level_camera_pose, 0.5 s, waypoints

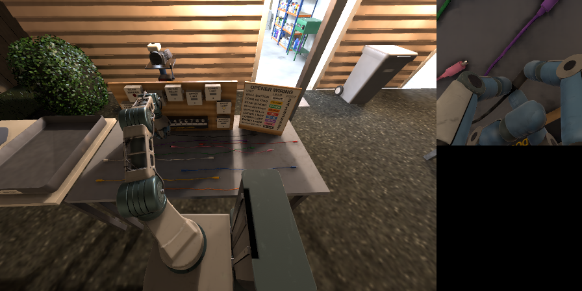R -353 675 694, 1 100 -1, -16 1 99, 2, tips 0 -9 157, 37 0 158, 0 12 156, 24 0 99. Base. Head -90 48. Camera 726, 0 74 67, 100 0 0
R412669424501600499484501599002t500500500i500500500m500500500r500500500 B500500500 E500500

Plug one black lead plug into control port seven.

R412669423501600499484501599000t500505498i487500498m500494497
